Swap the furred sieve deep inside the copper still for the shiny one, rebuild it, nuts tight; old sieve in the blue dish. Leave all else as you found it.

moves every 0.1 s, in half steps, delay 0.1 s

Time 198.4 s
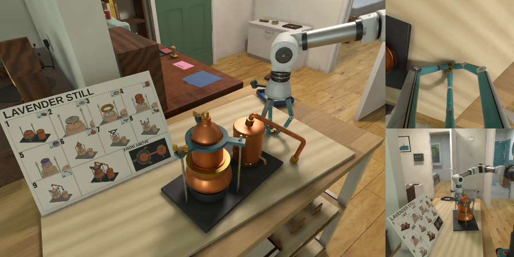C535 R562632429500600500584500554013t500488699i510507699m488508698e647541409

R497392491500464500500
R493376486500452500500
R488368479500442500500
R483366472500436500500
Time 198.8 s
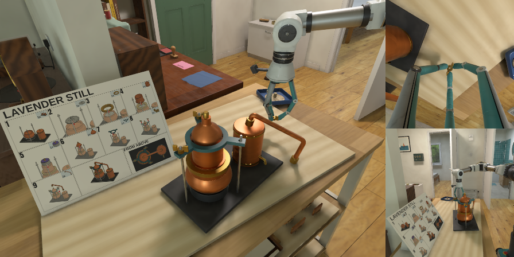C535 R561612427499600500566501575015t500488699i511507699m486508698e648536409

R477366461500430500500e486460503
R472372448499428498500e475458503
R463382435499428498500e468456505
R453396419499432498500e456458508
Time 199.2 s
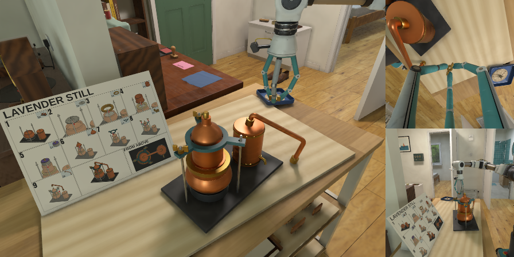C535 R556592419500600500531500595015t500488699i511507699m486508698e645529409

R446414407500434500500e448462509
R440434394500436500500e438466510
R435452388500440500500e431468510
R431470383500444500500e422468509
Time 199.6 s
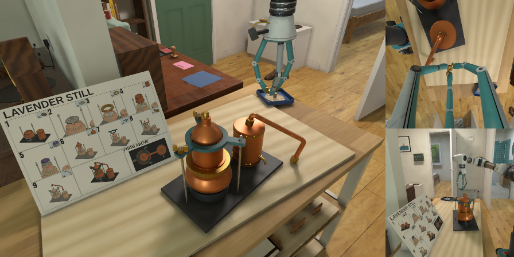C535 R547582405500600500499500600015t500488699i511507699m486508698e635522411

R430484379500446500500
R430494379499448498500
R430496379498448501500
R430498379498450501500e399480499
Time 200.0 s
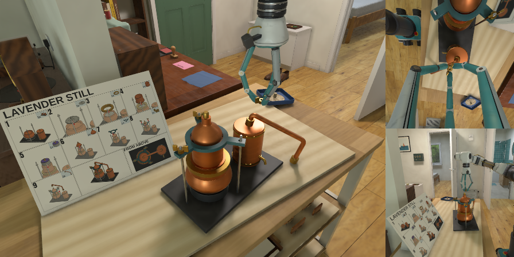C535 R534580383500600500465500594015t500488699i511507700m486508698e618517412

R432498378498450501500e398482495
R433498382500450500500e393476486
R440500396498456501500
R456506422498468501500
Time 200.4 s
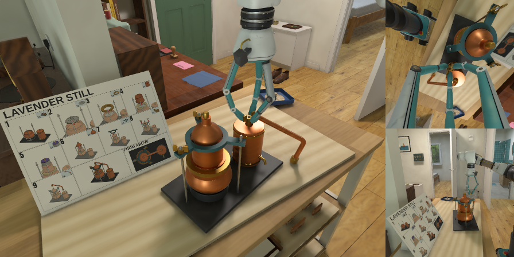C535 R523580364501600500441500580015t500488699i511507700m486508698e600513410

R474508452498482501500
hold
Ri498495498m499498500
hold
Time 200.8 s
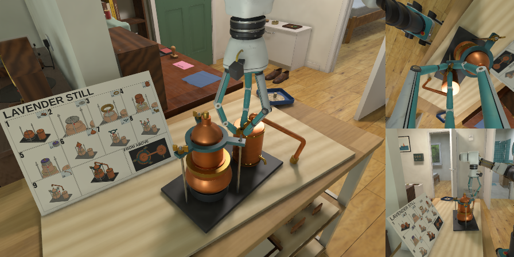C535 R521581360501600500436501577015t500488699i511507699m486508698e594513409

hold
R500506496501500502500
R500512496
R500518496
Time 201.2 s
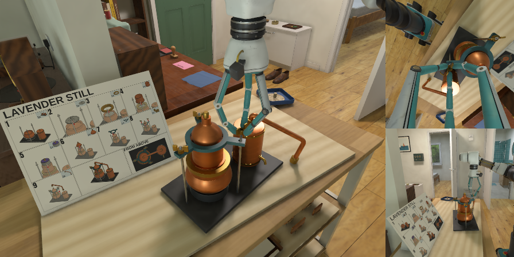C535 R521583360500600500436500577015t500487699i511507699m486507698e594513409

R499516496
R499510496
R499504496
hold
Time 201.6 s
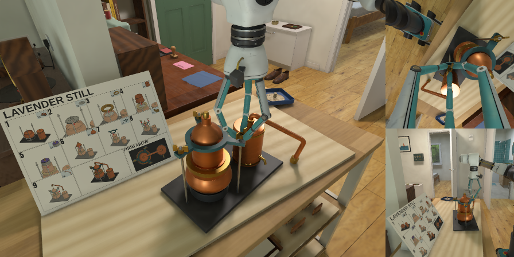C535 R521585360500600500436500577015t500487699i511507699m486507698e594515410

hold
R501502497
R501506497
R501508497
R499508496500506500500
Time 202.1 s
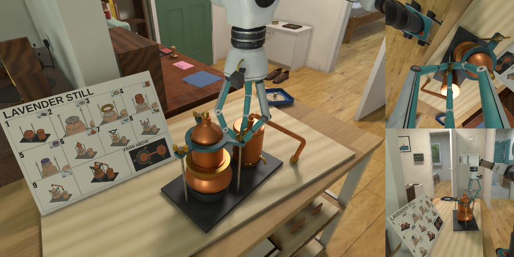C535 R521586360500600500436500577015t500488699i511507699m486507698e594515410

R499504496500540500500
R499502496500580500500e509482497
R501500497500612500500
R501500497500624500500t500505498i498498499m499496499
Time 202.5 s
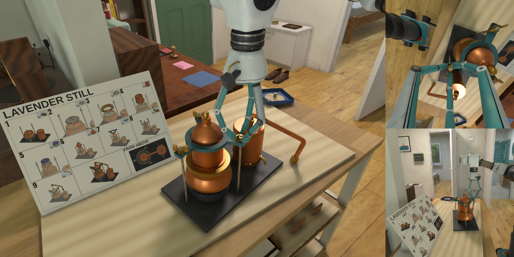C535 R521586360500600500467500594015t500488699i511505699m486509698e594513409

R501502497500628500500
R499500498500628500500e507472489
R501500497502630499500i496499500m500494500
R501500497502622499500
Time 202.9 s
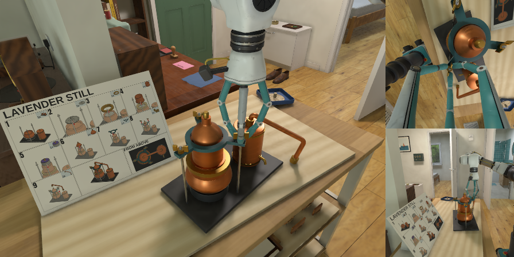C535 R521587360500600500539500592015t500488699i511505699m486509698e595508408

R501500497500588500500i495498499m501494500
R501500497500548500500m501494499
hold
hold
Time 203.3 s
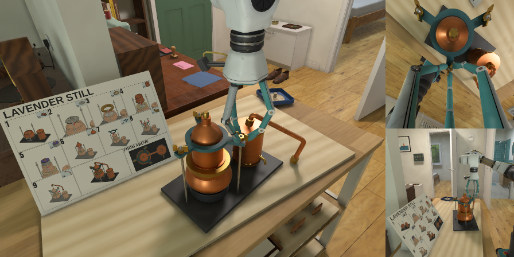C535 R521587360500600500571500570014t500487699i511505699m486508698e596506407

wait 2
R500496496t500503499i498499499m500498499
R500494496t500501500i500500501m500500501
R500490496t500499500i501501500m499500500
R498488501t500498500i501501500m498500500
R492490524t500498500i502501500m497501500
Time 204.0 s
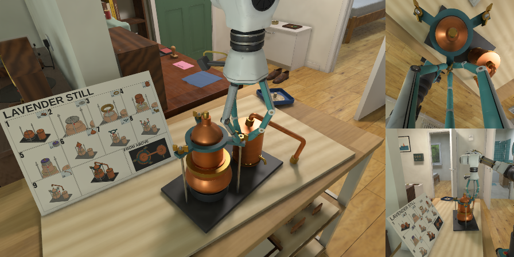C535 R521586360500600500571499570017t500486699i512506700m486509698e596505407

R484492544t500497500i502501500m497501500
R477496524t500491500i509505500m492504500
R472498483t500489500i510506500m491505501e474494493
R476498441t500492500i508505500m494504501
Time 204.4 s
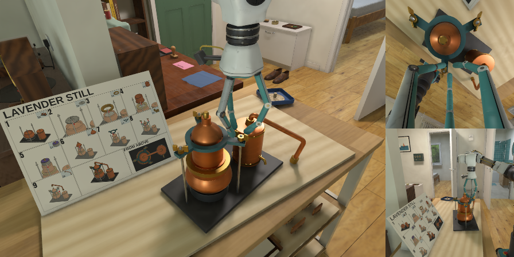C535 R518585365500600500571500570031t500478699i518510700m479512699e595506407

R486498428m499501501
R516498445t500499500
R545498473
R566498501m500495499
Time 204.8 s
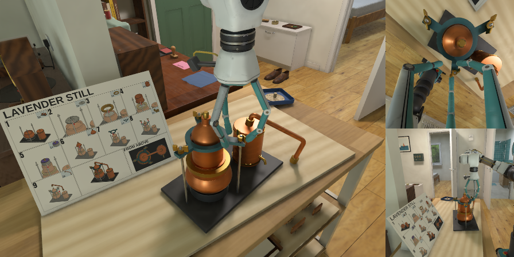C535 R517585356500600501571499571043t500472699i524513700m476515700e591504405

R568498522m500499500
R537500537
R501500549i496505500e529512510
R464500552i495504500
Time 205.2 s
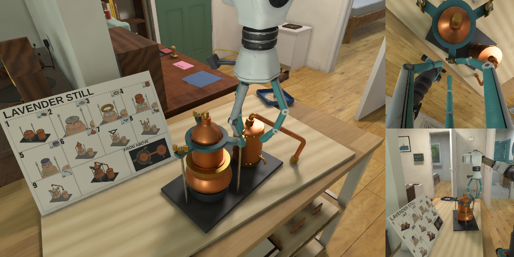C535 R526585359500600500571500571043t500472699i525513700m476513700e601506408

R446500543i499501500
R444500510
R454500474t500503500
R471498438
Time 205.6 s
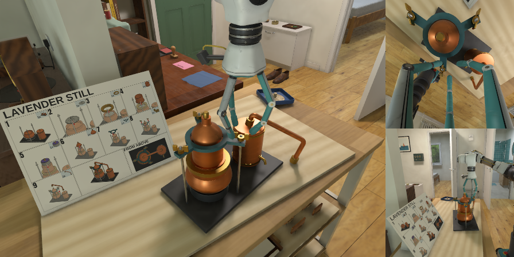C535 R519586365500600500571500571043t500472699i523514700m476513700e595506407

R488496426t500501500
R516498445t500499500
R545498471m498494500e534494505
R566498499m500495499
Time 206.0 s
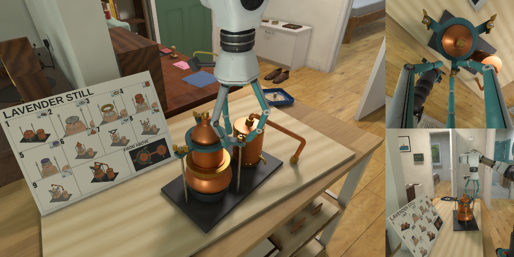C535 R517585356500600501571499571043t500473700i523514700m476515700e591504405

R569498519m500499500
R539498537
R502498551i495505500
R464498554i496503500
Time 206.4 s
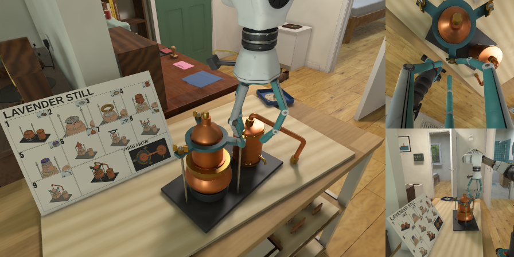C535 R526585359500600501571500571043t500472700i525513700m476513700e601506408

R446500543i499500500
R444500510e461498493
R454500472t500503500
R470498436t500502500
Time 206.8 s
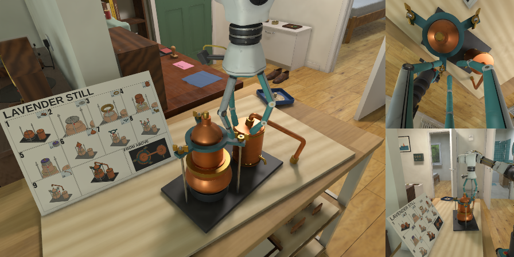C535 R519586365500600500571500571043t500472700i523514700m476513700e595506407

R488496426
R516498445
R545498471m498494500
R566498501m500495499
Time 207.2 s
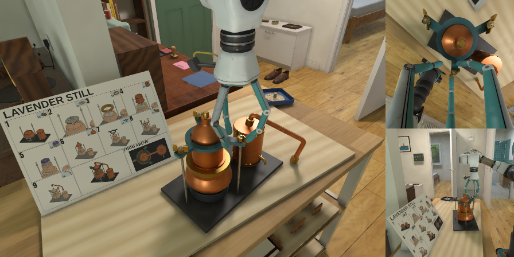C535 R517586356501600501571499571043t500473700i523514700m476515700e591504405

R570498521m500499500
R537500537e559512516
R501500549i496505500m500501500
R464498552i496503500
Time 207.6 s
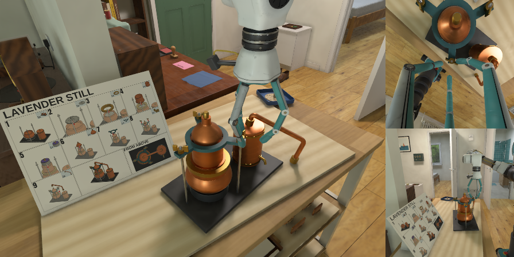C535 R526585361500600500571500571042t500473700i524513700m476513700e601506407

R446500543i499501500
R445500512
R454500474t500502499i501499500
R470498436
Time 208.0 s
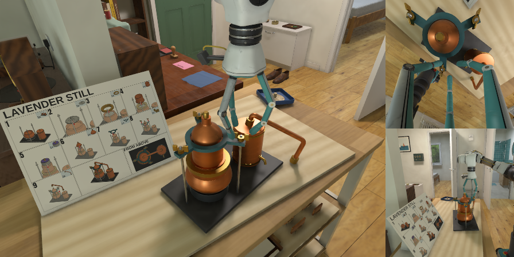C535 R518586365501600500571500571042t500473700i523514700m476514700e595507407

R488496426e462482484
R516498445
R545498471m498494500
R566498499m500494499
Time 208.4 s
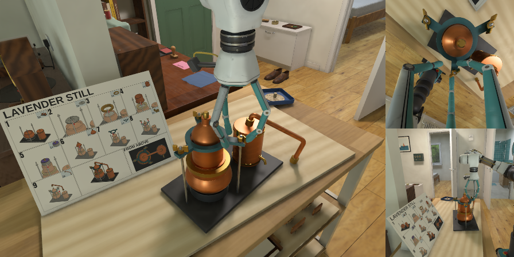C535 R517586356500600501571499571043t500473699i524513700m476515700e591504405

R568498522m500498500
R538498539m500499500
R502500551i495505499m500501500
R464500554i495504499e500510504
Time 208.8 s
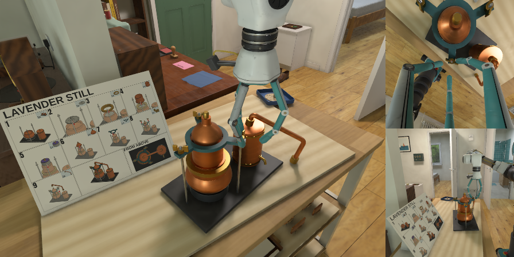C535 R526586360500600500571500571043t500473699i525513700m476513700e601507408

R446500543i499501500
R444500510
R454500472t500503500
R470498436
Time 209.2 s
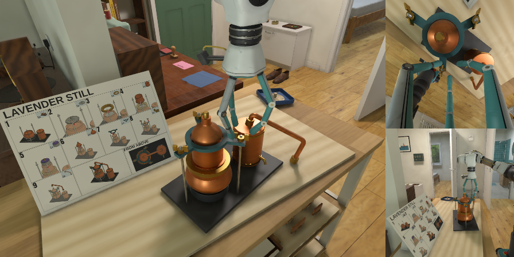C535 R519586366500600500571500571043t500472699i524514700m476514699e595507407

R483496425
R492498443t500499500m500497500
R496498465m499494500
Rm500493500
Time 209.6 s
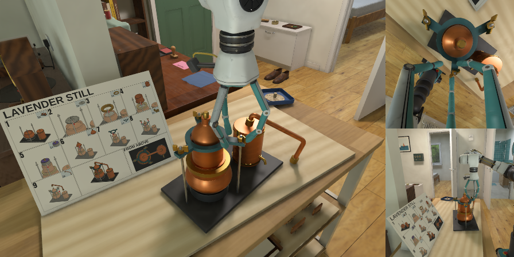C535 R516586356500600501571499571043t500473699i524514700m475516700e588504404

Rm500498500
R501498497
Rm500501500
R514498497
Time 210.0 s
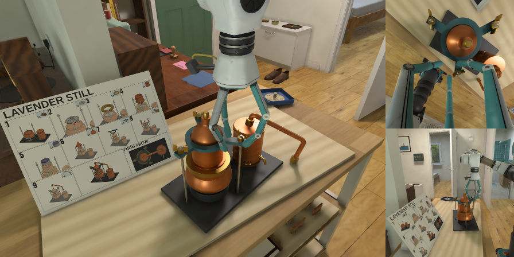C535 R515586355500600500571500571042t500472699i524514700m476513700e588505404

R537498501
R560498508
R572498516e577506518
R553498529
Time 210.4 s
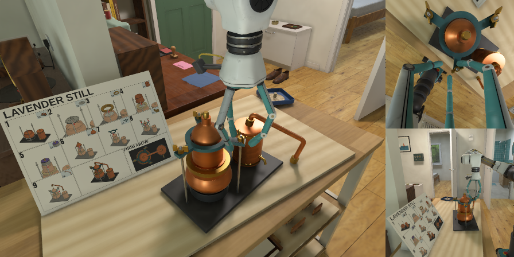C535 R521586356500600500571500571043t500472699i526511700m476513700e596505406

R518500544i496504500
R481498552i494505499
R451500552i498501500
R444498527t500501500i500500499
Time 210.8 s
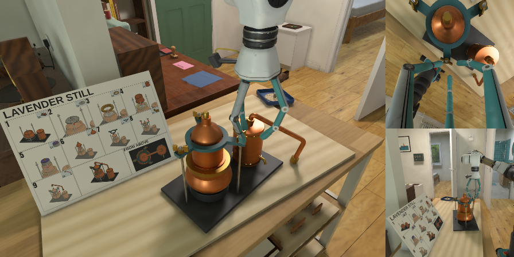C535 R524586364500600500571500571044t500470700i523515699m476514700e600507408

R448500492i501499500
R461500453t500504500e450486485
R477498425t500501500
R501496434
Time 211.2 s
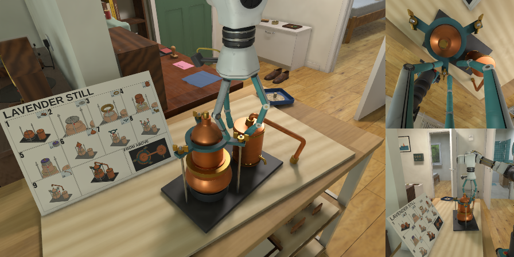C535 R517586362501600500571499571042t500473700i524514699m476516700e591506406

R532498458t500499500
R557498487m499493500
R573498512
R553498529m500499500
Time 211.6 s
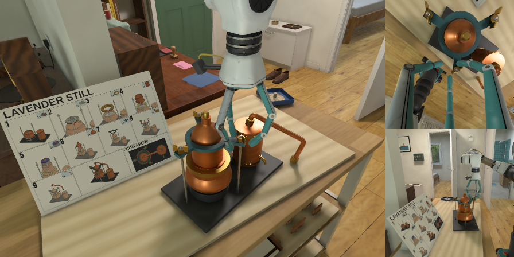C535 R521586356500600501571500571043t500473700i526511699m476513700e596505406

R518498544m500501500
R481498552i494505500e514512508
R451500552i498501500e488508502
R444500527i500499500
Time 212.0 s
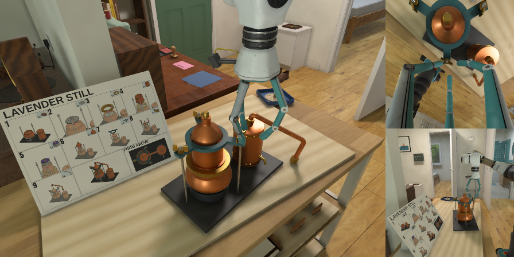C535 R525586363500600500571500571043t500471700i523514700m476514700e600507408

R448500492i501499500
R464500454t500503499
R477496427
R501498434
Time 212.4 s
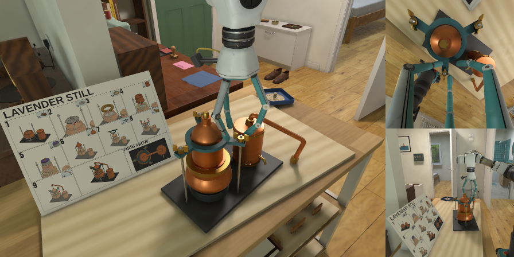C535 R517586362501600500571499571042t500473699i524514700m477516700e591506406

R530498459
R556498486t500499500m498493499
R573498512e580506520
R555498529m500499500
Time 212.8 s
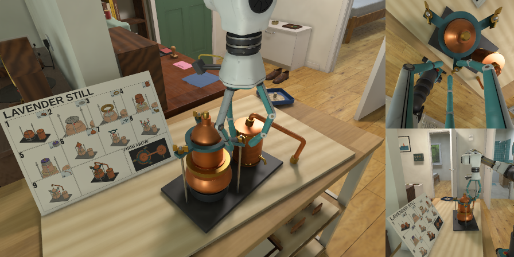C535 R523586356500600501571500571043t500473699i528509700m476513699e596505406

R518500544
R481498552i495505499
R451500552i498501500
R444498527
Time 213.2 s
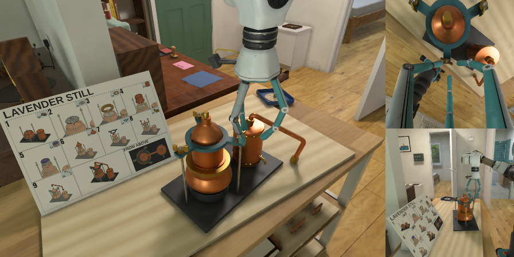C535 R525586363500600500571500571043t500471699i523514699m476513699e600507408

R448500492t500503500i500499500m500501500
R461498453e448490485
R477498427e451484482
R501496434e476484487
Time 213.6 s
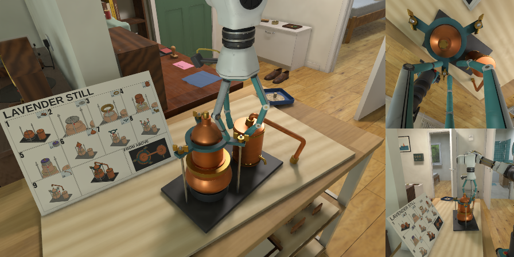C535 R517586362501600500571499571043t500473699i523513699m476517700e591506406

R532498458m499494500e517490500
R557498487m499493500
R573498512m500497500
R549500522i500501500m500499500
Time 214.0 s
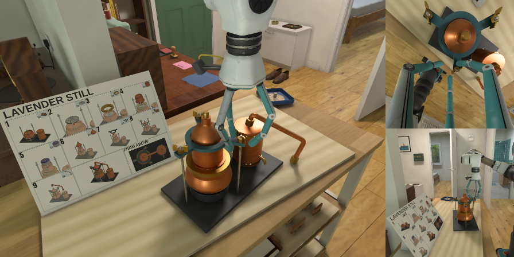C535 R521586356500600501571500571042t500473699i526510699m476514700e596505406

R501504525i497505500
R466506519499526498500i495505500
R461504510500570500500e478490491
R479502501500588500500e491480488
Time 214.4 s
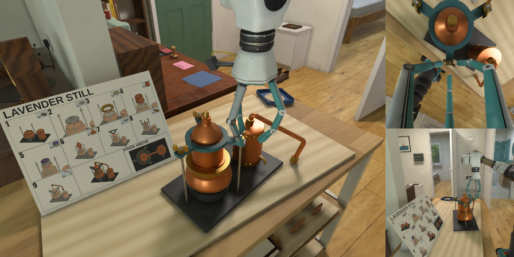C535 R522587360500600500575500566042t500472699i524514699m476513700e596506407

R495498498502566499500e502486495
R501498497500532500500i501500500
R499498498
hold
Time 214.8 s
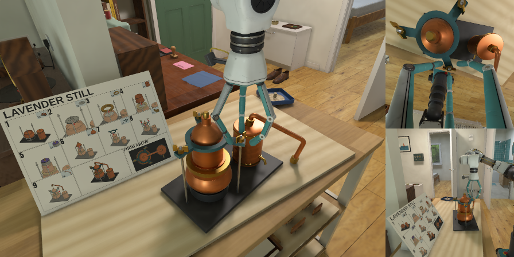C535 R521587360501600500594499535042t500473699i524514699m476513700e596504406

hold
Rt500503500i498498500m503499500
Rt500508500i493496500m508496500
Rt500512500i490494500m511494500
